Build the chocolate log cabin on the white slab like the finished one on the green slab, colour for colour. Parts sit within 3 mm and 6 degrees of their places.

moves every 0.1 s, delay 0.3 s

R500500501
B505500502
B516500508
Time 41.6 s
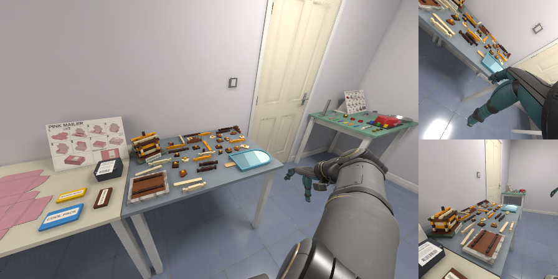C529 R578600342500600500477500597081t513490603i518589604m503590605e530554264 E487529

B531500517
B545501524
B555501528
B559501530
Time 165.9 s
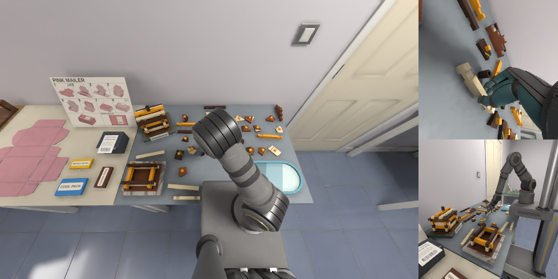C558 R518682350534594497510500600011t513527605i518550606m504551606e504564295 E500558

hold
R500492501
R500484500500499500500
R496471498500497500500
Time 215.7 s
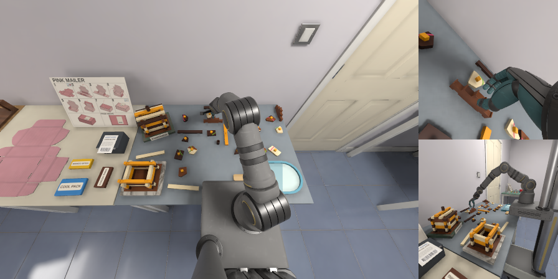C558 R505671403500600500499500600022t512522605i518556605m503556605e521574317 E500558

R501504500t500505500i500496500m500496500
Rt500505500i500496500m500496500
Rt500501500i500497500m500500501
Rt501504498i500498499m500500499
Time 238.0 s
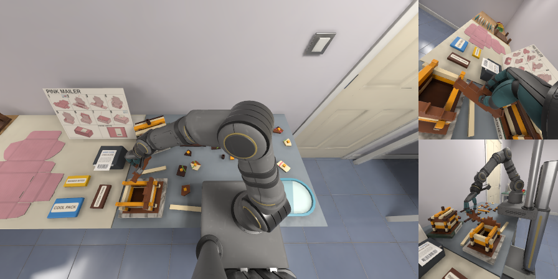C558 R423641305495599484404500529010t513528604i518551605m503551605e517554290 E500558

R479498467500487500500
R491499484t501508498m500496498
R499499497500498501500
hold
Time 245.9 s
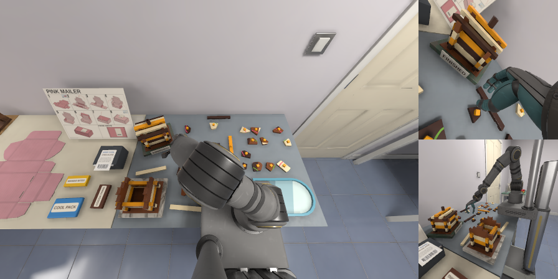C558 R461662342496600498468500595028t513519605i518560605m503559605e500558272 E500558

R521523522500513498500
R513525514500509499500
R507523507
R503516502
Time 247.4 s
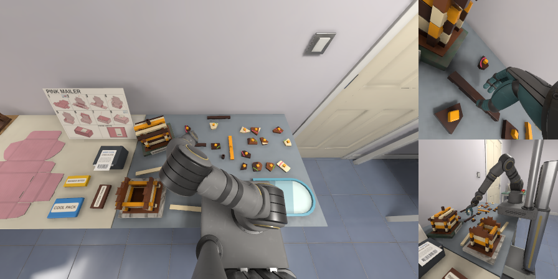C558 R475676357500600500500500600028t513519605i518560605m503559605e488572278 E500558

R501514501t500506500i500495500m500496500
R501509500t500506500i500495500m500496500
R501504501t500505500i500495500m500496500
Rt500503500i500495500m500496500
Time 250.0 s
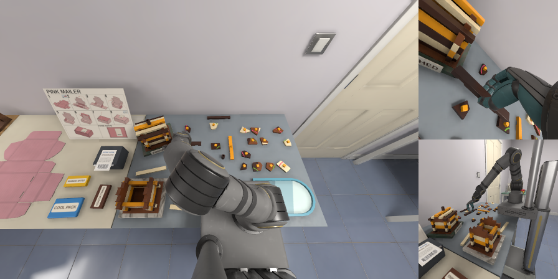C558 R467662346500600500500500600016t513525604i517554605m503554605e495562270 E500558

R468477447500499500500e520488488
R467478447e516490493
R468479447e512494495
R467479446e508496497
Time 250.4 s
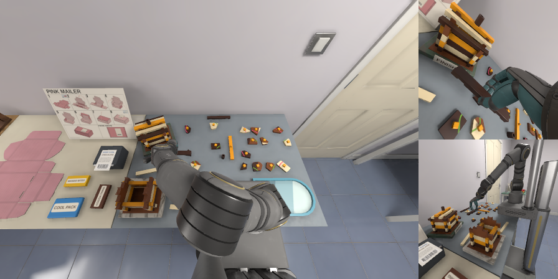C558 R456652327500600500500500600016t513525604i517554605m503554605e502557259 E500558

R468479446e503499498
R467480446e498501500
R467483446499499500500e493504501
R467486445e487508501
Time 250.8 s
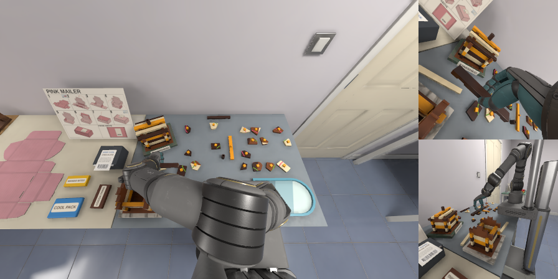C558 R443645307500600501499499600016t513525604i517554605m503554605e507554256 E500558

R467489445e482511500
R468498446e477517497
R470508451e473521496
R478521464e475522495
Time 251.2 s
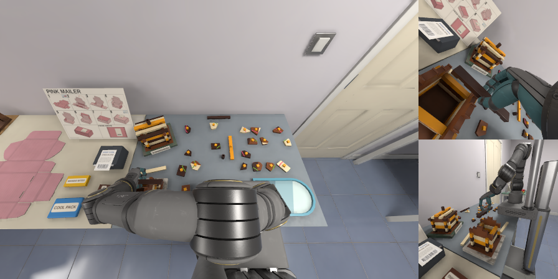C558 R431639287500600500499500600016t513525604i517554605m503554605e505555256 E500558

R488529480
R496528492
R500521498
R501512501
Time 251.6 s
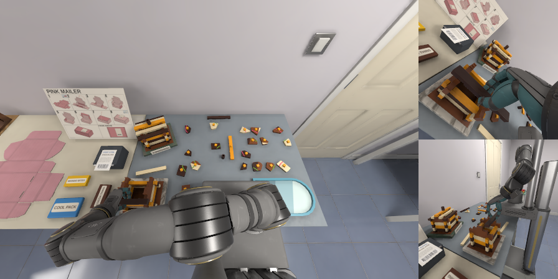C558 R421643271500600500499500600016t513525604i517554605m503554605e497562255 E500558

R501506501
hold
R501500501
hold
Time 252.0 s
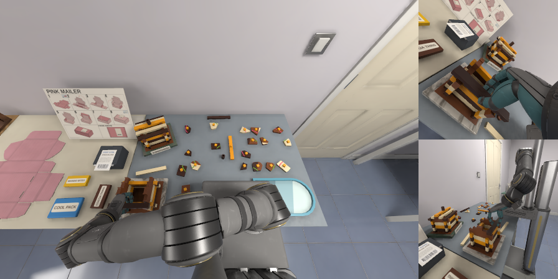C558 R421650270500600500499500600016t513525604i517554605m503554605e493566254 E500558

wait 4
R500501504
R500503506501500501500
R500506506
R501508503
R501509501
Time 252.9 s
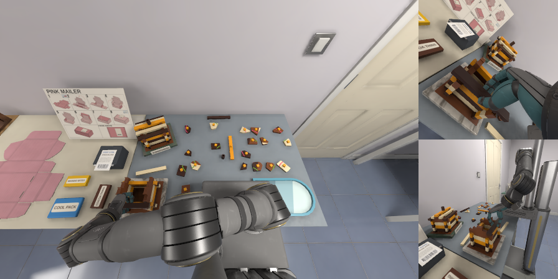C558 R420651270500600500499500600016t513525604i517554605m503554605e492566254 E500558

R501508501e496504503
hold
Rt500508498i500494499m500497499
R501500501
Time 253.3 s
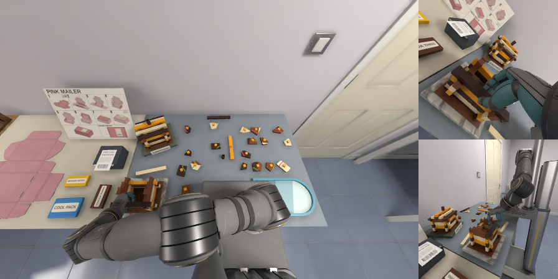C558 R420654271499600501499499600016t513525604i517554605m503554605e492567253 E500558

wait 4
Rt500504499i500497499m500499499
Rt500499500i500499500m500499500
Ri500501500m500501500
Rt500499500i500502500m500502500
Rt500498500i500503500m500503500
Rt500497500i500503500m500503500
Rt500496500i500505500m500503500
hold
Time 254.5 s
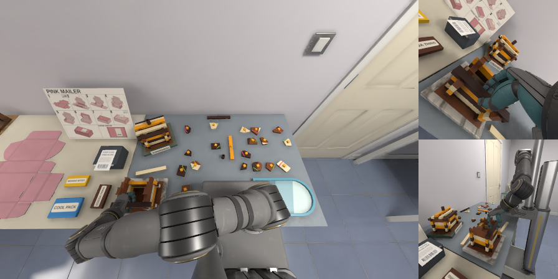C558 R420655271499600501499499600019t512523604i518555606m503556605e491568254 E500558

Ri500502499
hold
hold
hold
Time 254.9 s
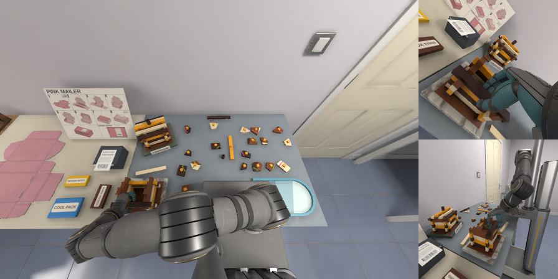C558 R420655271499600501499499600027t512520604i518560606m503559605e491568254 E500558

R501495501
R501488501
R504478505
R509470513501500500500
R518469525
R527475539502500500500
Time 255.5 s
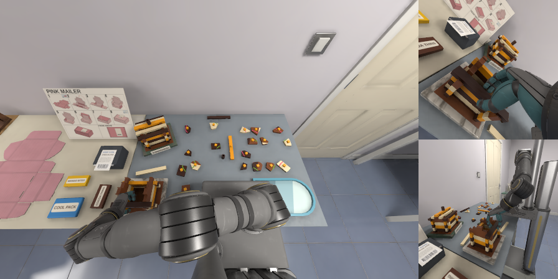C558 R420654271499600501499499600027t512519604i518560605m503559605e491567254 E500558

R533484549502500500500
R536493554502500500500
R538499554502500500500
R538504554503500500500
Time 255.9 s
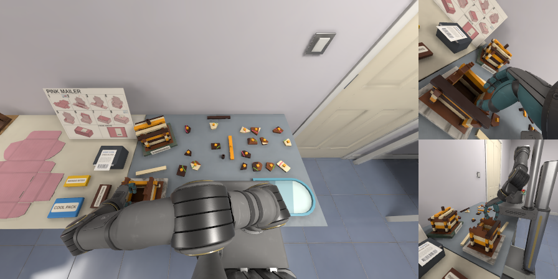C558 R425644278499600502498498600028t512519604i518560605m503559605e498560258 E500558

R538506555
R538508555503500499500
R538509555
R538510554503500500500
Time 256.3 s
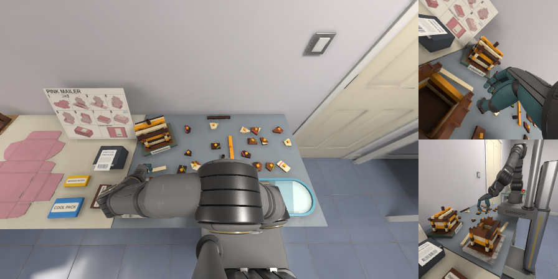C558 R438643297499600505498495600028t512519604i518560605m503559605e507553263 E500558

R537510554503500500500
R537510554
R537510554502500500500
R538511554503500500500
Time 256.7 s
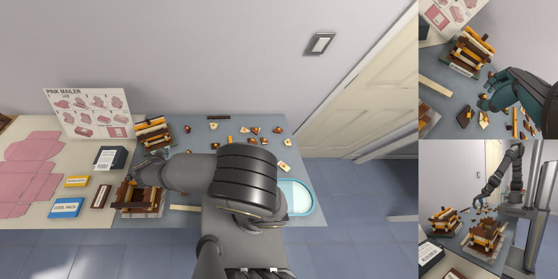C558 R451646317499600508498492600028t512519604i518560605m503559605e512551268 E500558

R538511553
R538510554503500500500
R538510554503500500500e486509513
R537510554
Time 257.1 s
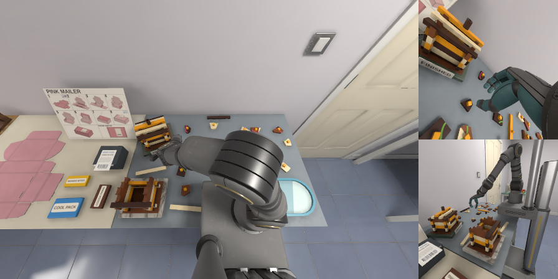C558 R464650336499599511498489599028t512519604i518560605m503559605e513551272 E500558

R537510554503499500500
R537509554
R538510553503500500500
R538510553
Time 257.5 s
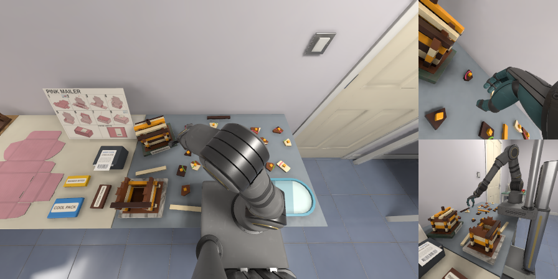C558 R477654355499599514498486599028t512519604i518560605m503559605e508554277 E500558

R538510554503500500500e531509553
R537510554503499500500e538511553
R537510554503499500500e541515550
R537510554503499501500e541519545
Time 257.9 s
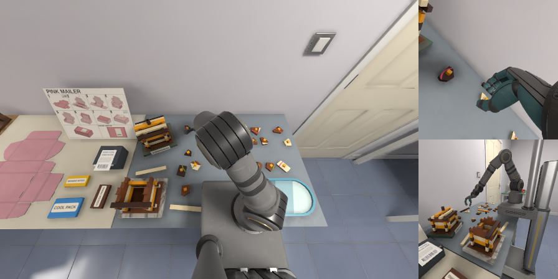C558 R490658375500599516497484599028t512519604i518560605m503559605e507558290 E500558

R536512553503499501500e541524541
R536515551503500501500e540529538
R530520543503500500500e537532534
R522526531
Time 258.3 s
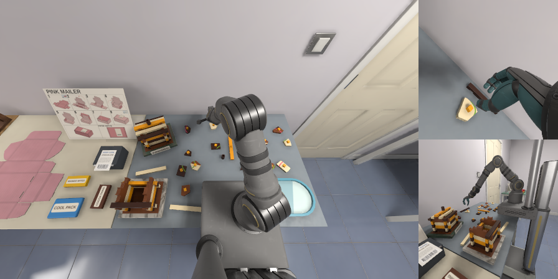C558 R503662394500598519497481598028t512519604i518560605m503559605e520564307 E500558

R512527518
R505524509
R502516503
R501508500
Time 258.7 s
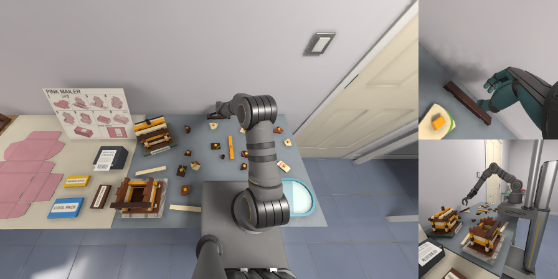C558 R514669410499598522497478598028t512519604i518560605m503559605e532574320 E500558

hold
hold
R500500500
hold
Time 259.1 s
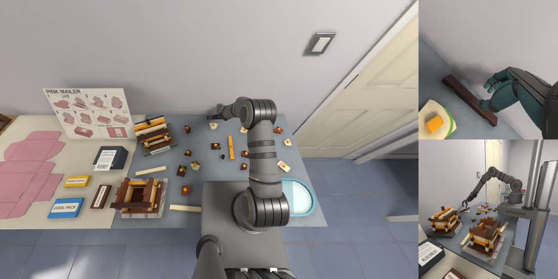C558 R516676412499597522497478597028t512519604i518560605m503559605e535580323 E500558

R500500500
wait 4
R500500499
hold
hold
hold
R500505500
R500511499
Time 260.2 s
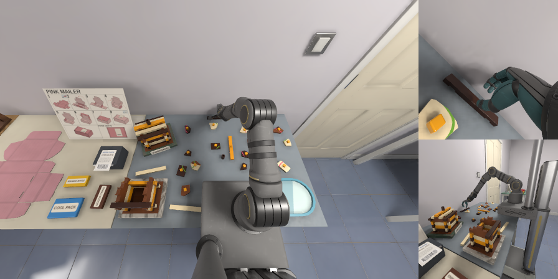C558 R515676412499597522496478597028t512519604i518560605m503559605e535580323 E500558

R500517499
R500518500t501503500i500499500m500498500
R500514500t501506500i500497500m500496500
R501509500m500496500
Rt500505500i500496500m500496500
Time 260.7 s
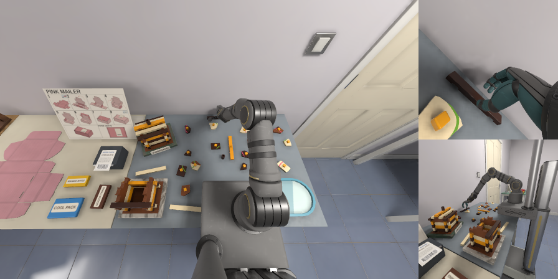C558 R515680411500597522496478597028t512519604i518560605m503559605e536582325 E500558

Rt500504500i500497500m500496500
Rt500499500i500496500m500501500
R500501500i500496500m500501500
Rt500503499i500501500m500499500
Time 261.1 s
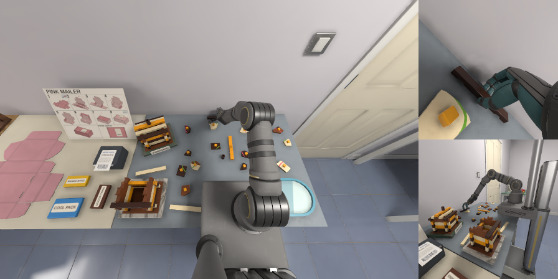C558 R515684411499597522496478597019t513525605i518557605m503555605e537585326 E500558

Rt500509498i500499499m500497499
Rt501511497i500497499m500496499
R500499500t501509498
R501493500
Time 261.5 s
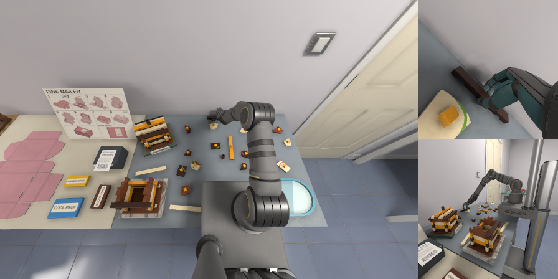C558 R515684412499597522497478597018t513524605i518555605m503555605e537586326 E500558

R500485500t500507498i499495499
R498473497i499496499
R494466491
R485465477
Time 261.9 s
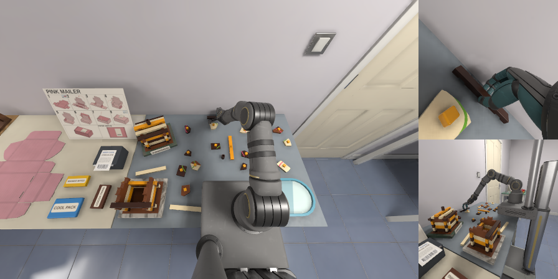C558 R515683411499597522496478597015t513527604i518555605m503555605e537585326 E500558

R476470464
R468477454
R466483450e484471475
R464487449e482475475
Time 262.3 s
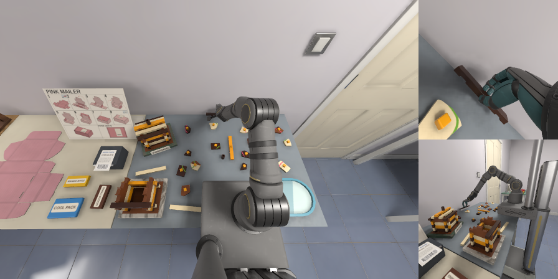C558 R513673408499597523497477597012t513529604i517554605m503554605e535576321 E500558

R464488449e482478475
R463488449
R463488449
R463488450
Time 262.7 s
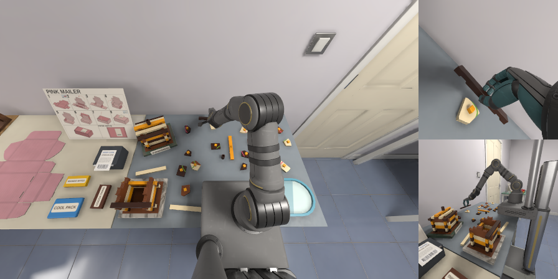C558 R501666391499597523497477597012t513529603i517554605m503554605e530566313 E500558

R463488451
R462487451
R461487451
R461488452
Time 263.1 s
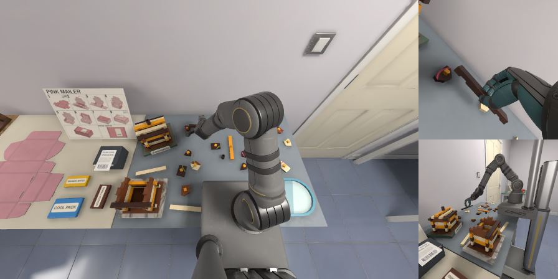C558 R487662373499597523496477597012t513529603i517554605m503554605e525559304 E500558

R461488452
R461487453
R460487452
R460488453
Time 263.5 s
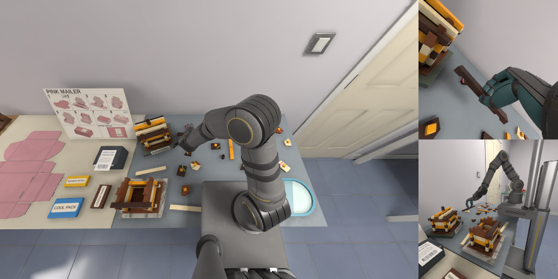C558 R474657356499597523497477597012t513529603i517554605m503554605e520556297 E500558

R459488453
R459487454
R459487454
R459487455
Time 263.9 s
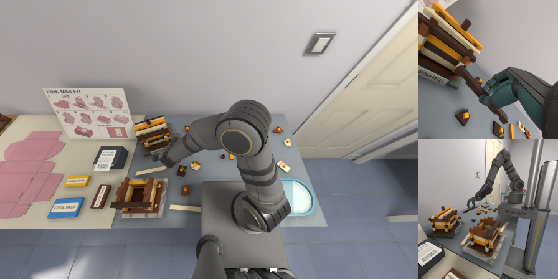C558 R459653338499597523497477597012t513529603i517554605m503554605e515555292 E500558

R459487455
R458487455500501501500
R458488455
R459489457
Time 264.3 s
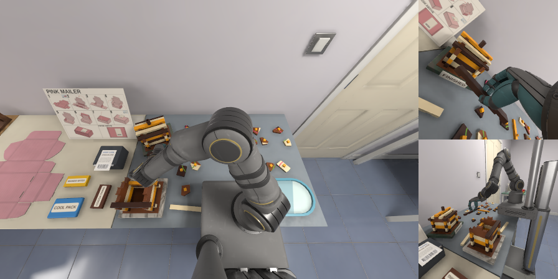C558 R444649322500597523497477597012t513529603i517554605m503554605e508558289 E500558

R461492460
R470503470
R481514480i501497499m500496498
R491518491
